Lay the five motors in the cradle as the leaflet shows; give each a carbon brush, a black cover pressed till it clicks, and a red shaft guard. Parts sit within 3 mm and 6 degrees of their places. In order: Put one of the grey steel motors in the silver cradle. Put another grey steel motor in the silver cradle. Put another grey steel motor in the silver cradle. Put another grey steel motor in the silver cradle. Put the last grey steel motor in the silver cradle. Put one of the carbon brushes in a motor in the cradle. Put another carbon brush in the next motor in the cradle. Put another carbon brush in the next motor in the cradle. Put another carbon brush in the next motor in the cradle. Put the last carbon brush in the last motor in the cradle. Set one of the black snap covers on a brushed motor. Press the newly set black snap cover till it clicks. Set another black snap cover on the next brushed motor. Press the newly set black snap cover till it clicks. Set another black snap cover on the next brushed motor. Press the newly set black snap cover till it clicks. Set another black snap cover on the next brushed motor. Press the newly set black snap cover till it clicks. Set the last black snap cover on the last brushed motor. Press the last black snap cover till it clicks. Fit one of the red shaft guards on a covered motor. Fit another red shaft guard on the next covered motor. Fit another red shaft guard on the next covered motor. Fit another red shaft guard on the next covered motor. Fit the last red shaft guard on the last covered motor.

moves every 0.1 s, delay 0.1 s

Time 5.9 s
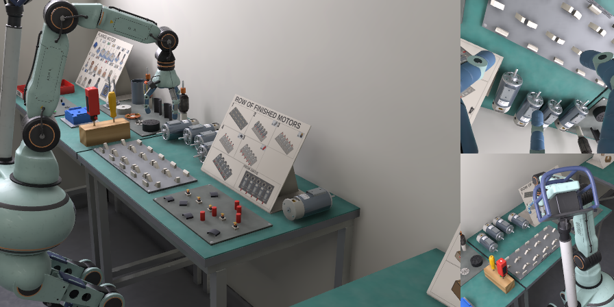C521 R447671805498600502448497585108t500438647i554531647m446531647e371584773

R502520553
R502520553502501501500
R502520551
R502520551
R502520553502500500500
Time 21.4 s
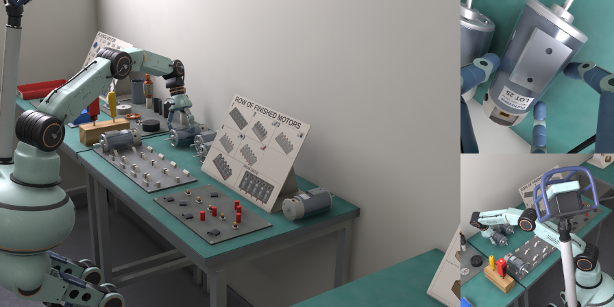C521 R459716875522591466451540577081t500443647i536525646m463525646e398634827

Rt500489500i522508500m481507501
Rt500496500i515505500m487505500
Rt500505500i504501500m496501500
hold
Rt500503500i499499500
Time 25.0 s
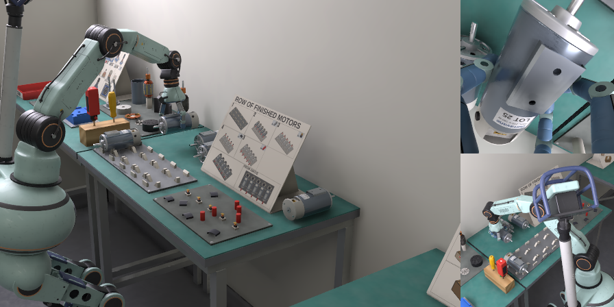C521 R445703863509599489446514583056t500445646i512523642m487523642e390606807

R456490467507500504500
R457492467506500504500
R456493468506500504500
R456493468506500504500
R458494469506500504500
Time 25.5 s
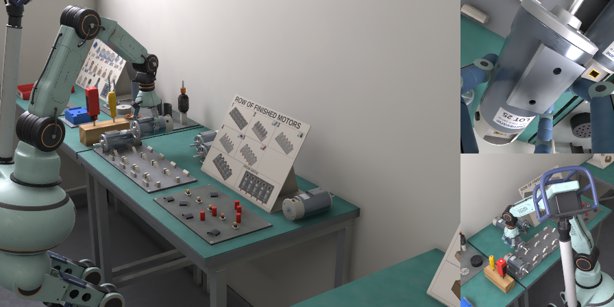C521 R421702846501600503446498584055t500445646i512523642m488523642e376589787

R460495470506500504500
R467496475504499503500
R476496482503499502500
R488495491
hold
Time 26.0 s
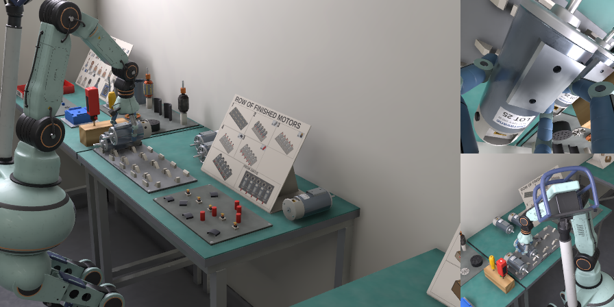C521 R405702834497599512445488583055t500445646i512523641m488523642e366583774

R500495500
hold
R500496500499500500500
R502505501498500501500
R503515502497500501500
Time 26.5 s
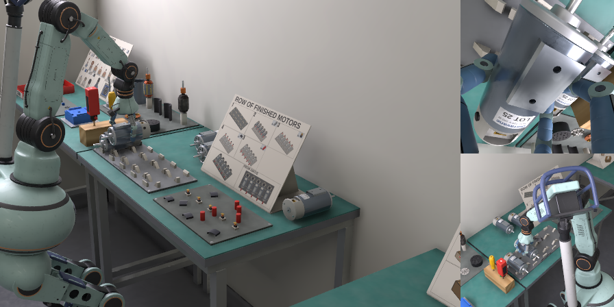C521 R405704835495599511445488583055t500445646i512523641m488523642e368584776

R502521501
R501522500498500500500
R500518499
R500513499
R500505499
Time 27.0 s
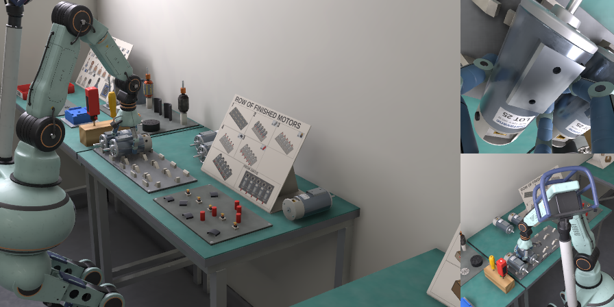C521 R406717835494599509446489583055t500445646i511523641m488523642e375588785

hold
hold
R500499499500500500500t500538492i485477488m516478488
R500498499t500528496i494483495m506483495
R500496499t500509500i517497504m483497504
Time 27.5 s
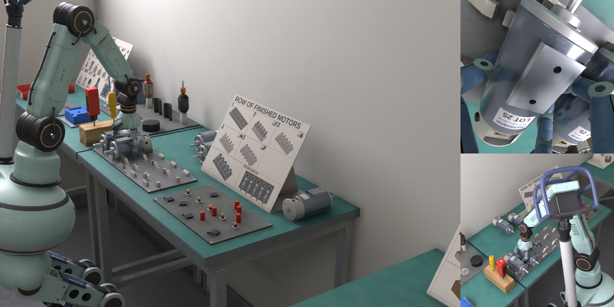C521 R406717835494599510446488583055t500445646i512523642m488523642e375588785

R500494499t500495500i537508505m463508505
R500493499t500493501i543510504m458511504
R500492499t500492500i539511499m461511499
R500483500i519505498m481504498
R502474500t500499499i504500499m496499499
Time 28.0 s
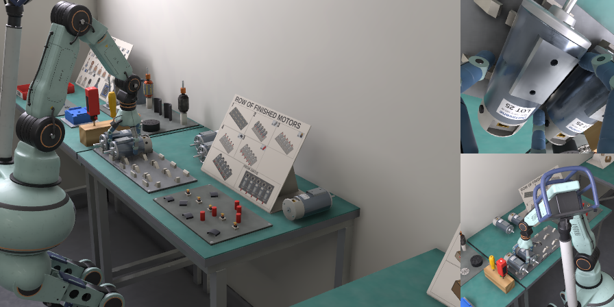C521 R406712835494599509446489583115t500437647i558534646m442534646e373586782

R517472504t500501500i497497501m503497501
R533476509i496498501m504498501
R544483513
R549488514i498499500m502500500
R551491514m501500500
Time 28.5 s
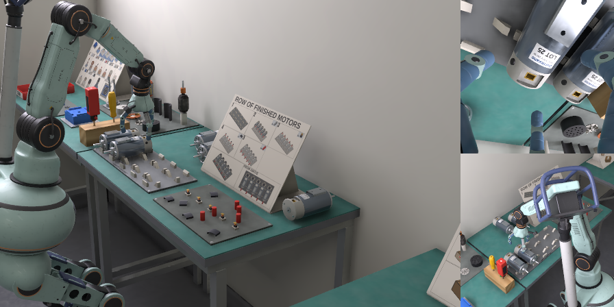C521 R424700840494599509446489583110t500438647i555531646m445531647e377588784

R550493513
R550495514501499500500
R551496514
R551497514
R551498514
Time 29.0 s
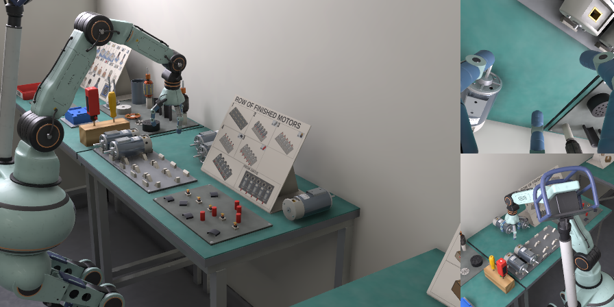C521 R452697848493599510445488583109t500438647i554531646m446531647e393599793

R550499514
R550500513
R548503513
R545505513
R537507511
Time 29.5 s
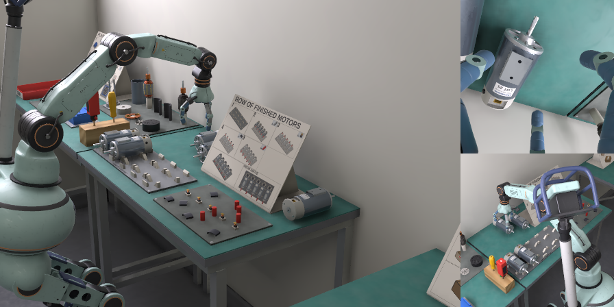C521 R478698855493599509445488583109t500438647i554531646m446531647e411620802

R527508508
R514505504
R505502502
hold
hold
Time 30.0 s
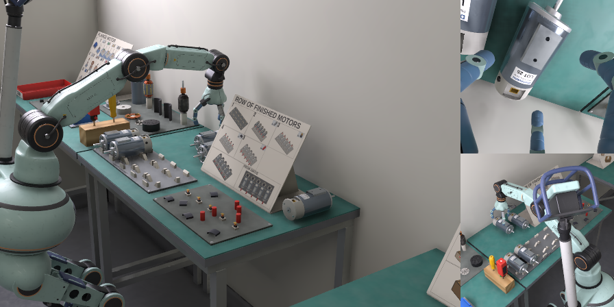C521 R485700857493599510445488583109t500438647i554531646m446531647e417630805

R498512500501499500500
R497524501
R498532502500499500500
R498534504
R498530503
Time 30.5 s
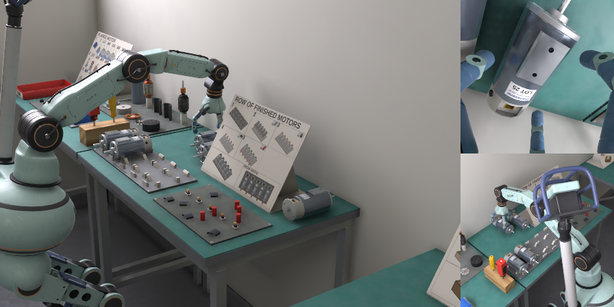C521 R484713858493599510444488582109t500438647i554531646m446531647e417632806

R498521502
R499512501
hold
hold
hold
hold
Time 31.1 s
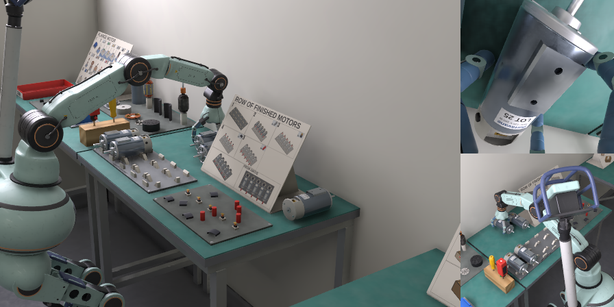C521 R484719859493599510444488582109t500438647i554531646m446531647e418634806

Rt500505500i494497500m505497500
Rt500511500i489494500m510494500
Rt500511500i489494500m510494500
Rt500508500i489494500m510494500
Rt500494500i489493500m510494500
Ri490493500m499500500
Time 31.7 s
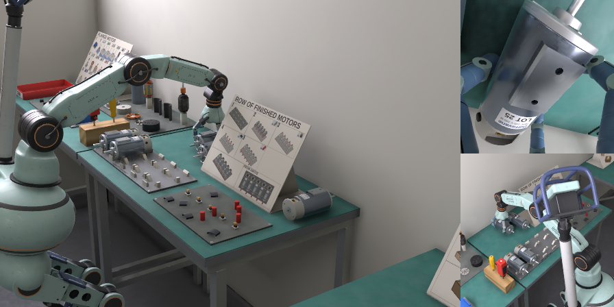C521 R484719858493599510444488582088t500445647i542526646m456526647e418634806

Ri490493500
Ri490493500
Rt500510500i494495499m509495499
Rt500523498i481486493m526485494
Rt500535494i468478484m539478486
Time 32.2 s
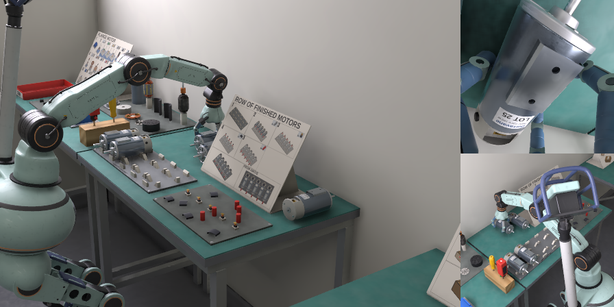C521 R484719859493599510444488582081t500442647i533523647m459524646e418634806

Rt500536493i466476482m536477484
R501497500t500539491i470474482m530476484
R501490500i478475485m521477487
R500480499i483475486
R495467496i484476487
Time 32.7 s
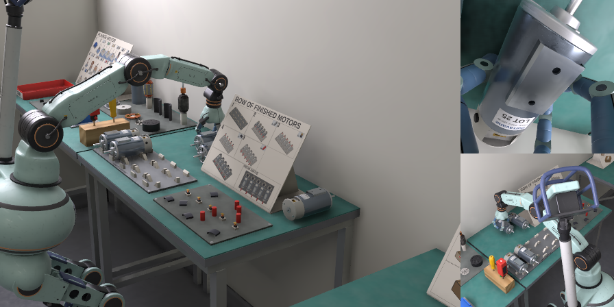C521 R484719859492599510444487582056t500445646i512523642m486523642e417633806

R487459491
R474458483
R463468475499500499500
R455479470499501499500
R454487470
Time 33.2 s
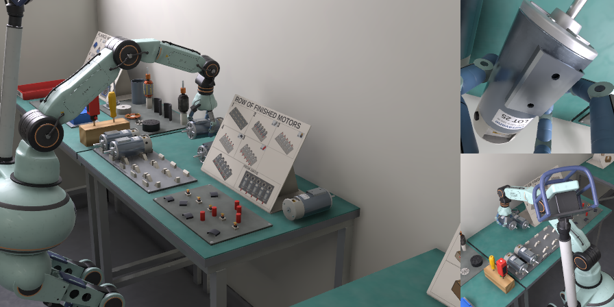C521 R471703850493599511444487582055t500445646i511523642m486523642e404610797

R455490471499500499500
R455491471
R454492470
R454493470
R454495470498501500500
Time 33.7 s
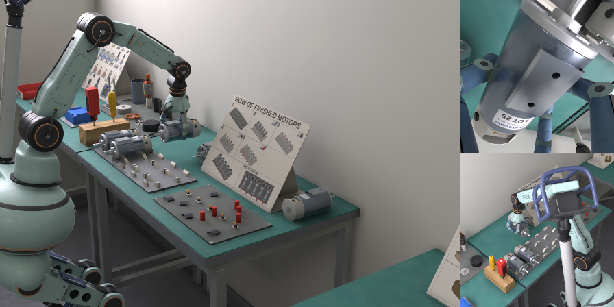C521 R447701834494599511444487582055t500445646i511523642m486523642e386592785

R454496470
R456496471499500499500
R459496473
R466496478
R475496483
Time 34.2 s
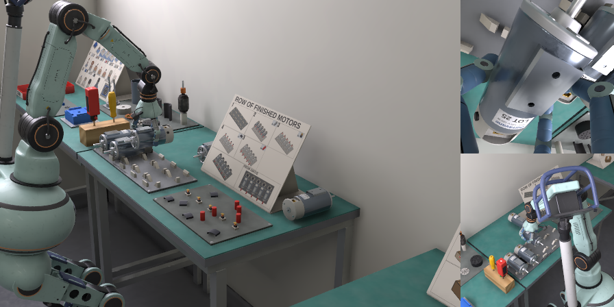C521 R423702819495599511445488583055t500445646i511523642m487523642e369584774

R487496491
R496495497
hold
hold
hold
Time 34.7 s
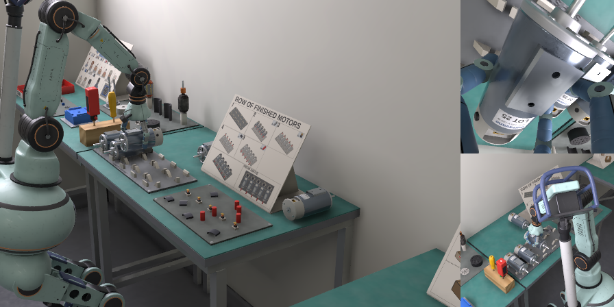C521 R418702816495599511445488583055t500445646i511523642m487523642e366583772

R500505499499500498500
R499516498
R499522498500500498500
R500522499
R500519500
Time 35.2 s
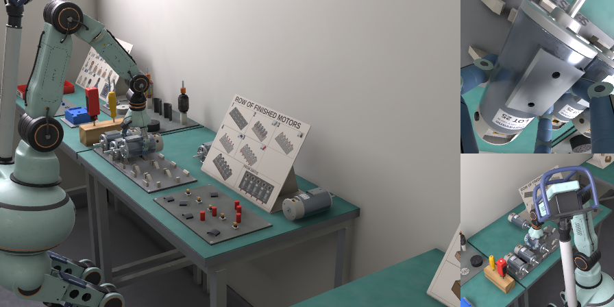C521 R418711815496599511445489583055t500445646i511523642m487523642e372585776

R500513499
R500505499
hold
hold
R500500499500500500500t500520498i490489494m509490495
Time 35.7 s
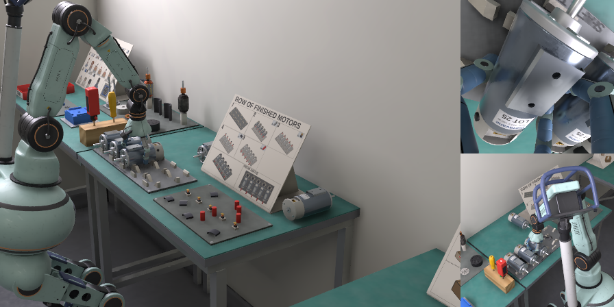C521 R418717815497599511445489583055t500445646i511523642m487523642e375586778

R500498499t500499500i499500500m501500500
R499496499t500498500i502501500m498501500
R499495499t500496500i505501501m496501501
R500494499t500491500i518507502m482506502
R500493499t500480500i541513503m460512503
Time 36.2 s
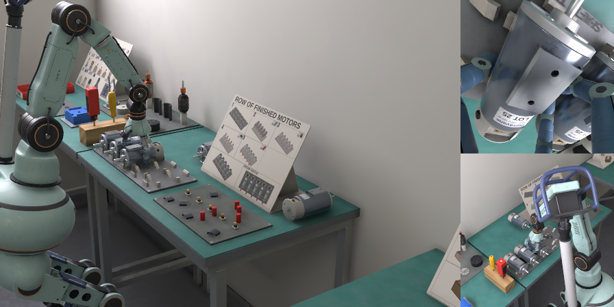C521 R418716815497599511445489583063t500441646i513526642m485526642e374586777

R500482499t500484500i543512502m458511502
R501470500t500495500i527504501m474503501
R509463501499499500500t500507500i510497500m492498500
R520461504498499500500t500510500i500495501m500496501
R535473511497500500500t500510500i499496501
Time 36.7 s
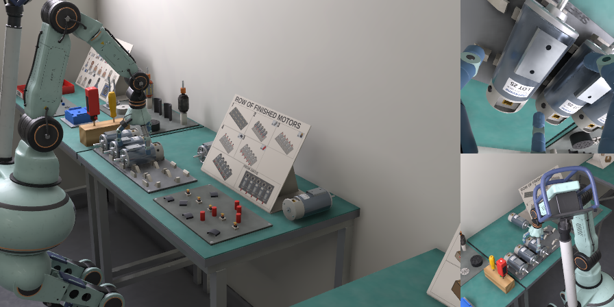C521 R421702815497599511444490582116t500430647i554534646m446533646e367583772

R547488517497500499500t500506500
R553497520497499499500i500499500
R553500521497499499500
R552502521498499499500
R552503521498499498500
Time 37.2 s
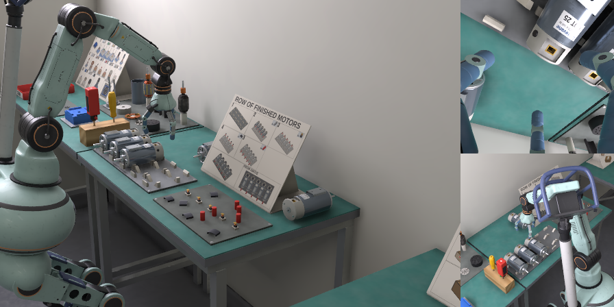C521 R447696825498600505443495582108t500438647i553531647m446531647e385592783

R553504520498500498500
R553504518498500498500
R553505514498499498500
R549507510498499498500
R540508503498500498500
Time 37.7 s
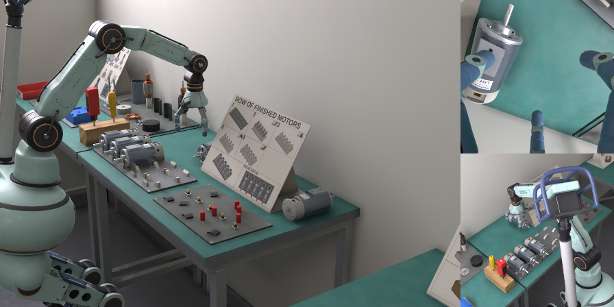C521 R475698834500600500442500582108t500438647i553531647m446531647e405609794

R530508496
R516505495500500499500
hold
hold
hold
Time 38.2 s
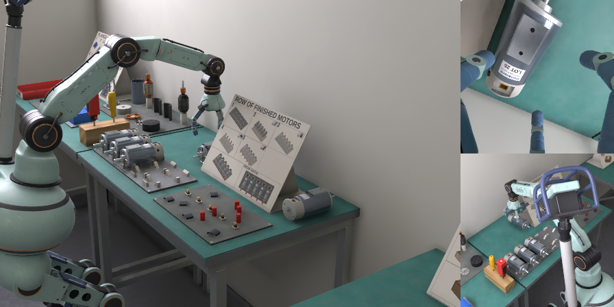C521 R486701833501600499442501582108t500438647i553531647m446531647e411615795

R504510495
R507521490500499500500
R506531490
R503535494
R501532498
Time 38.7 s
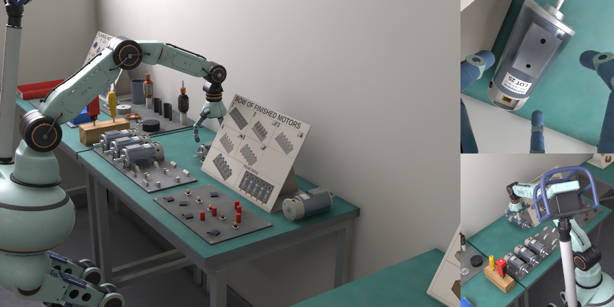C521 R488711830501600499441501581108t500438647i554531647m446531647e414619795

R501524499
R500513500
hold
hold
hold
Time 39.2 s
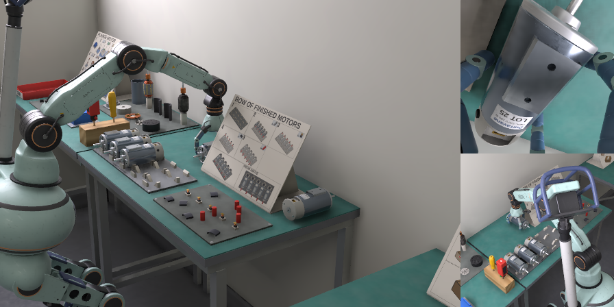C521 R488719830501600499441502581108t500438647i554531647m446531647e416621796

Rt500505500i495497500m505497500
Rt500511500i490494500m510494500
R501500499i489494500m510494500
Rt500508500i490494500m510494500
Rt500494500i490494500m510494500
Ri490493500m510493500
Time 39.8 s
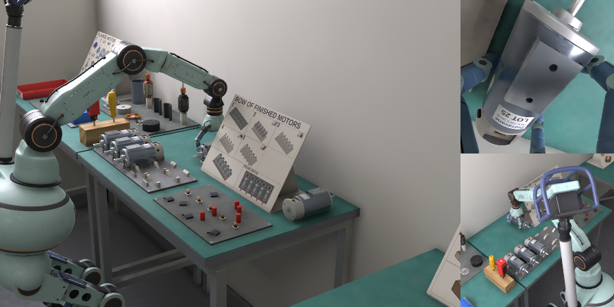C521 R488719829501600499441502581088t500445647i543526647m456527647e416621796

R500499500i490493500m510493500
Ri490493500m510493500
Rt500505500i497497500m503497500
Rt500519499i487491496m514491496
Rt500532496i474483488m526483488
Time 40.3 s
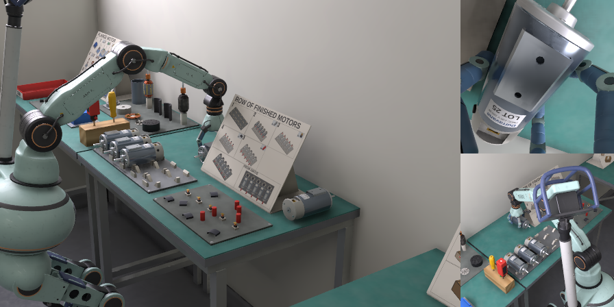C521 R488719829501600499441501581076t500440647i533521647m467521647e416621796

Rt500539492i465477480m535477480
R500498501i470477482m529478482
R499490501t500537493i479479486m521479486
R497481502i485479489m515479489
R487472507
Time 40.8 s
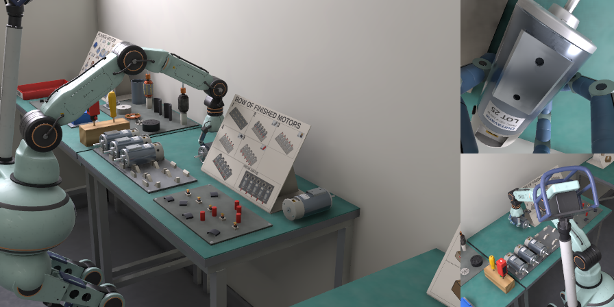C521 R488719829500600499441501581055t500444646i514521641m486521642e415621795

R474464510499500498500
R461466505499500498500
R453472494500501499500
R452479481
R456481471499501499500
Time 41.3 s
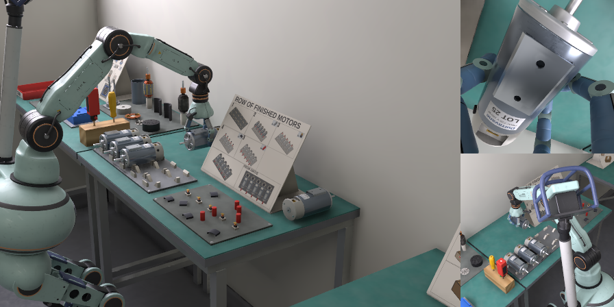C521 R470706830502600500442501581055t500444646i513522642m486521642e399602791

R459484464499502499500
R461487460
R462490460499501500500
R462492461499501500500
R460494464499501499500
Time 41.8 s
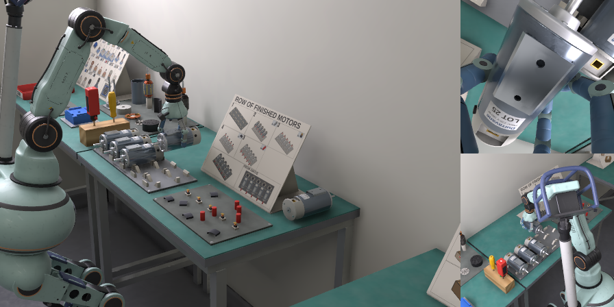C521 R449702810503600500444501583055t500444646i513521642m486521642e380588778

R460496469499501499500
R466497475
R474498481
R487497489
hold
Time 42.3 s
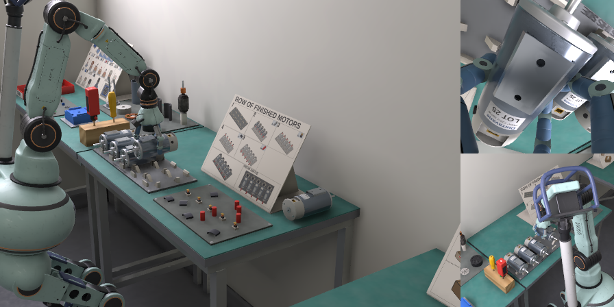C521 R431703796503600500445502584055t500444646i514521642m486521642e367583771

hold
hold
R499501500496501498500
R499508501493501496500
R499512501491500495500
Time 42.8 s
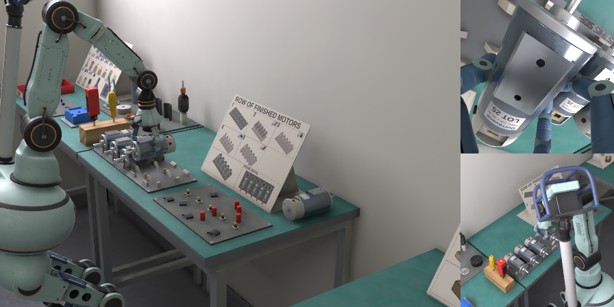C521 R431704796504600497446505584055t500444646i513521642m486521642e369583772

R500513501491500495500
R500515501494500497500
R499518500496500498500
R499517499
R499512500
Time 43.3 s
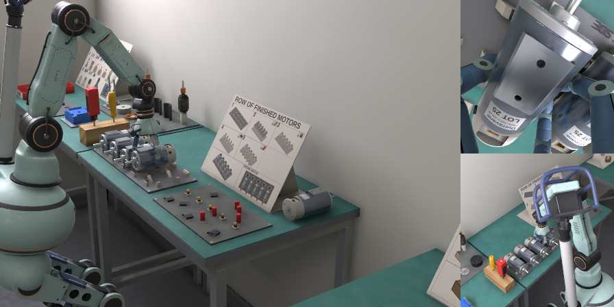C521 R431716796510599486446517583055t500444646i513522642m486522642e377587778

R499504500
R499498500
R499498500499500500500
hold
hold
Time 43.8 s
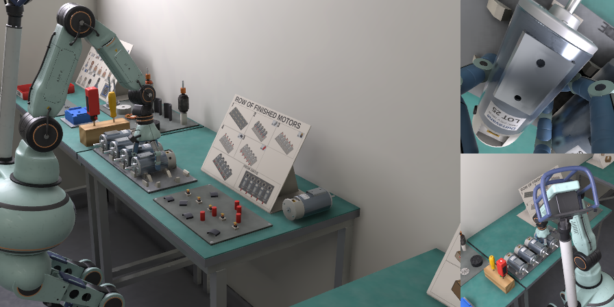C521 R431718796510599487446516583055t500444646i513521642m487522642e378587778

R499501500t500535493i485480488m514480489
R499499501t500526497i494486495m505486496
R499497501t500508500i517499504m482499504
R499495501t500495501i536510505m464509506
R499494501t500494500i541512503m458512504
R500492502t500494500i537513499m453514501
R501483503i539512497m450515498
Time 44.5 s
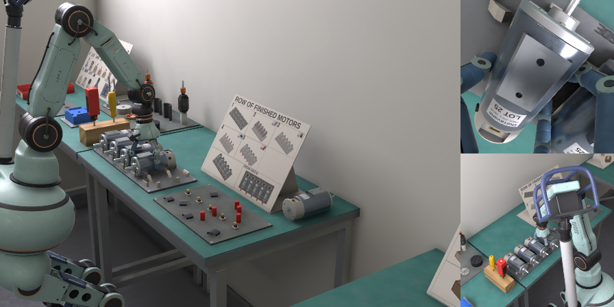C521 R430717795509599486446517582071t500439647i528526646m480525645e377587778

R501469503501501499500t500499500i544512495m444516495
R499465501503503501500i528507495m463509493
R500464499504506503500t500501500i500499500m501497500
R501468499506510505500i488495503m515493504
R501475499508511506500i486495503m517493504
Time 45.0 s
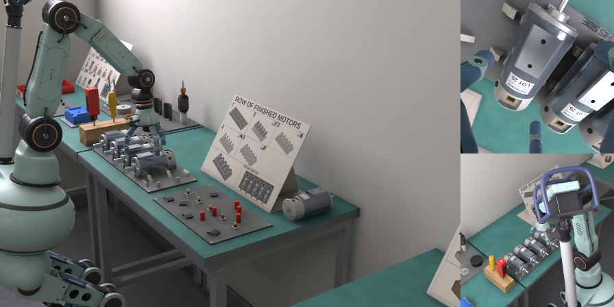C521 R431700796507599490451512587127t500438647i566535644m432536643e366582771

R501481500507510505500i490497502m510496502
R500485500506508503500m505498501
R500492500
R500497500
hold
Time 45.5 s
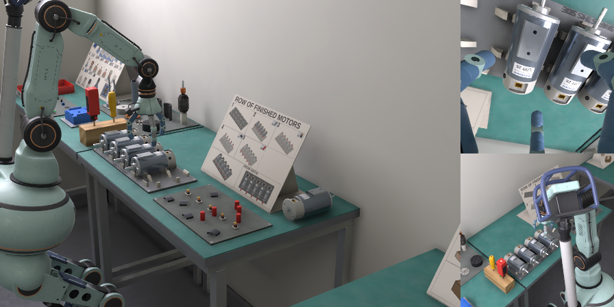C521 R431692796500600500463500593108t500438647i554531647m446531646e363582769

hold
R500500500500501500500 B500499500
B500497500
B500493500
B500489500
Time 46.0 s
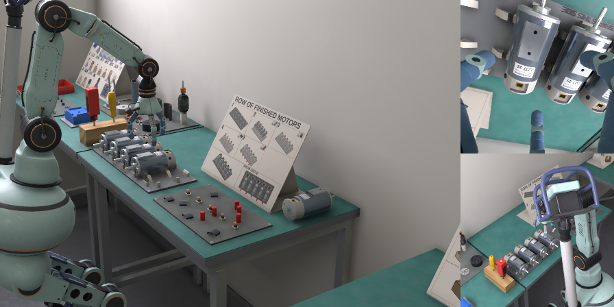C521 R431692795500600500464500593108t500438647i554531647m446531647e364582768

B500486500
B500483501
B500480501
B500476500
B501474500
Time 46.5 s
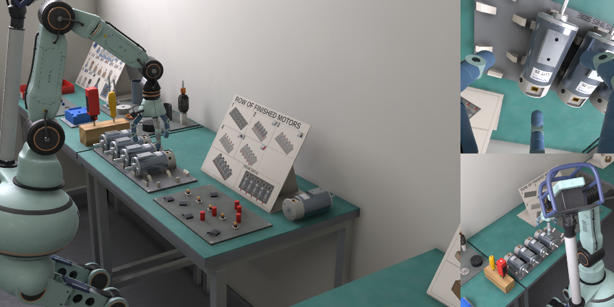C521 R437692787500600500464500593108t500438647i554531647m446531647e369582760

B501472501
B500469501
B500467500
B500465500
B501464501
